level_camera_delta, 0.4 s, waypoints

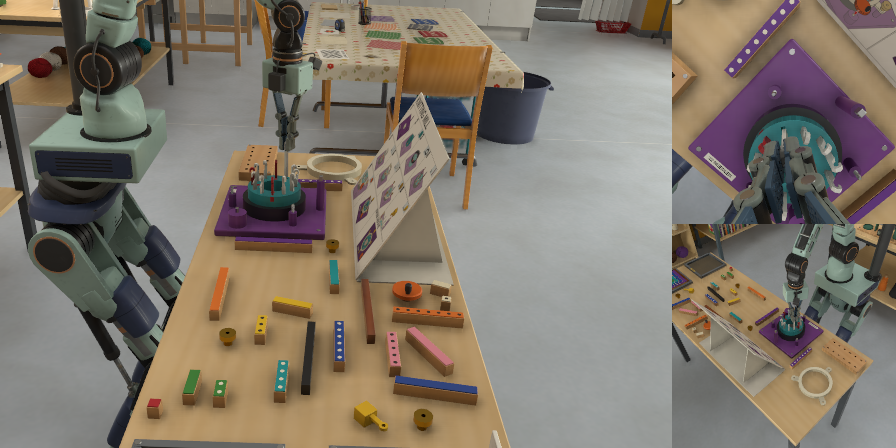R -89 521 1408, 0 100 0, 87 0 -50, 4. Base. Camera 686, 2 46 89, 100 -4 0

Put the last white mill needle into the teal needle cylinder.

R500504502500500500496 B500500500
